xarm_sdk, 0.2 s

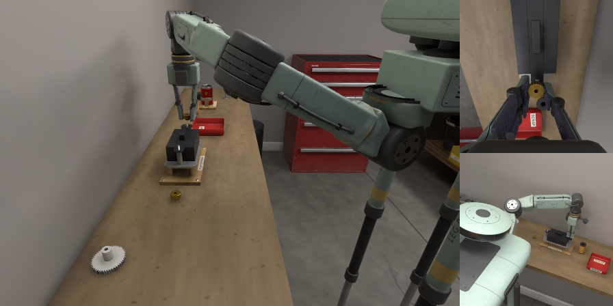R 702 -245 141, 0 0 -100, 100 -3 0, 23. Base. Camera 570 534 406, 0 -89 -46, -100 0 1
arm.set_servo_cartesian([701.5, -244.9, 141.0, 179.9, 0.2, 88.3])
arm.set_gripper_position(166)
base.move(0.0, 0.0, 0.0)

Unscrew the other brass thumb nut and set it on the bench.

arm.set_servo_cartesian([678.4, -259.1, 138.8, 180.0, 0.0, 69.3])
arm.set_gripper_position(127)
base.move(-0.2, 0.1, 0.0)
